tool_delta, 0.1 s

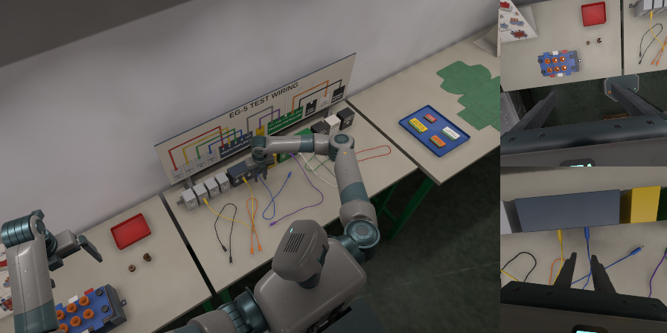R -5 1421 926, 0 100 1, 95 0 31, 34. L -543 970 329, 0 100 0, 85 0 53, 128. Base. Camera 1513, -3 82 57, 100 4 0

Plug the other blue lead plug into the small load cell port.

R505566500500499531502 L500500500 B500500500
